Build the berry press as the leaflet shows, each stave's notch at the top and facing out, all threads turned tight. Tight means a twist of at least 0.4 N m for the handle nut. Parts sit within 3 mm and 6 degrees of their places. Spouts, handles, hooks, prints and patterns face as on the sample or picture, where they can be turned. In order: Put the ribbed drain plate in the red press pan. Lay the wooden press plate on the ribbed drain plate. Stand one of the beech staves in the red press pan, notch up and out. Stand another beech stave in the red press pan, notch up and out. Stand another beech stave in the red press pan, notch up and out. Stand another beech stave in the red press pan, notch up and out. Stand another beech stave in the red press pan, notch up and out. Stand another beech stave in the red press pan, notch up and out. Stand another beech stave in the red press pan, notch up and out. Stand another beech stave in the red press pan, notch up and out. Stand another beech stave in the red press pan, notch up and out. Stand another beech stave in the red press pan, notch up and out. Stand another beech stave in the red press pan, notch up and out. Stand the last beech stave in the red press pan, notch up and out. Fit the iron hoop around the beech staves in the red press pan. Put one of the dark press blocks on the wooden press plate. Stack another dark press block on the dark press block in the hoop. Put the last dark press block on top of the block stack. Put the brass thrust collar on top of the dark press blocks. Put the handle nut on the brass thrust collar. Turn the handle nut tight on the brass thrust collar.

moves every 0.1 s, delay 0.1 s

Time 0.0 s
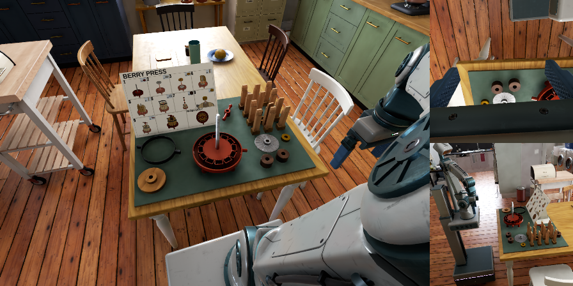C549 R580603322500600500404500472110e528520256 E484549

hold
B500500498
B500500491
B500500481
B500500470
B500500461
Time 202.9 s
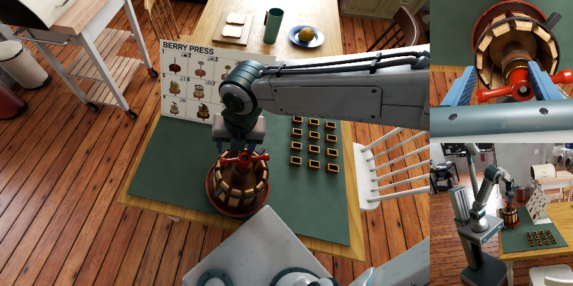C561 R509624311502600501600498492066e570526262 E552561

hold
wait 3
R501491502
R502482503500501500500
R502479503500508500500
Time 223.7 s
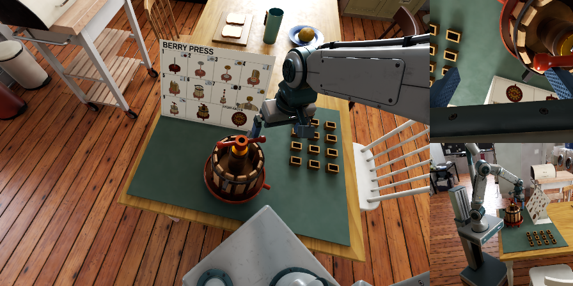C561 R538623321502600502402502479110e552518247 E552561

R473500472500486500500
R460501486500486499500
R454501501499486499500
R457501520499486500500
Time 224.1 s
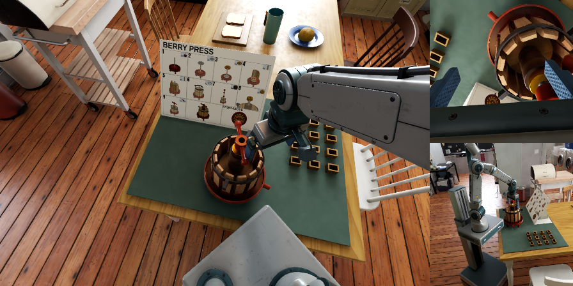C560 R529623311502600502408503460110e546516239 E552561

R465501535499486501500
R481501546500486501500
R496501549500486500500
R515500543500487500500e519516536
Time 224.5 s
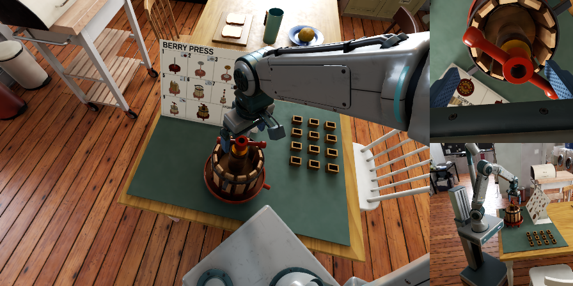C561 R515623323502600501418502442110e551521256 E552561

R528500533500487500500
R537500516501486500500
R537501499501486500500
R529500481501486500500
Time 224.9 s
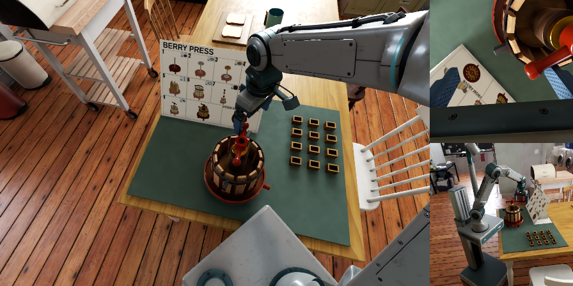C561 R524624336502600501431502428110e558526265 E552561

R518500469500486500500
R500500462500486500500
R483500462500486499500
R466500471500486499500
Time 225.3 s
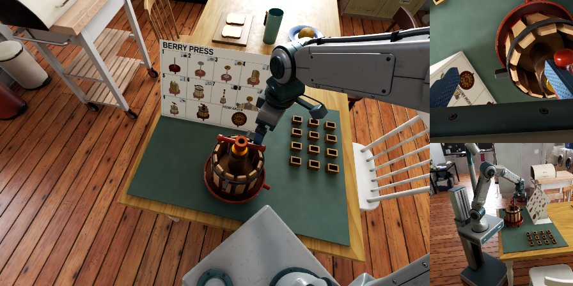C561 R532624326501600502447502415110e559521254 E552561

R456501483499486500500
R451501501499486500500
R454501518499486500500
R464500533499486500500
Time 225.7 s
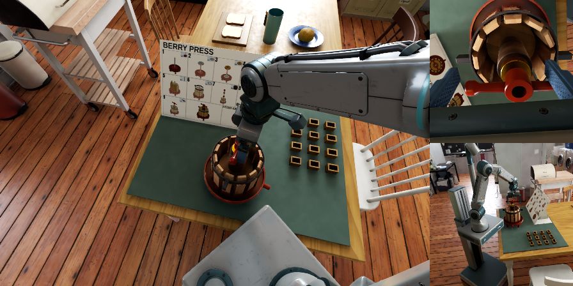C560 R516624319502600502464502407110e554520254 E552561

R478501541500487500500
R498501543500487500500
R513501538500486501500
R528500526500486501500
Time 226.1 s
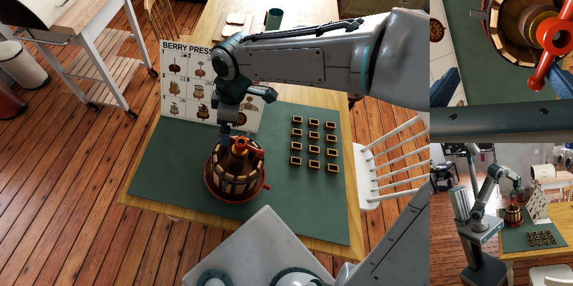C561 R506624334503600501483502401110e556529272 E552561

R535500511501486500500
R534500491501486500500
R527500475501486500500
R514500462500487500500
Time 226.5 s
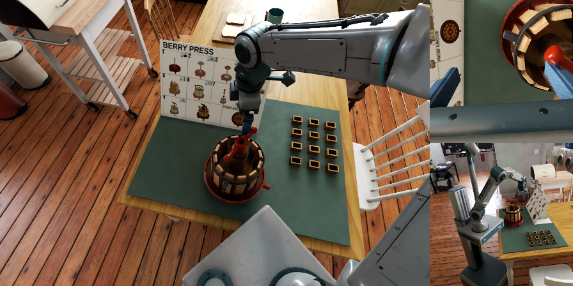C561 R518624339502600501504501400110e563530272 E552561

R498500457500486499500
R479500458499486499500e492488477
R464500466499486499500
R454501481499486500500
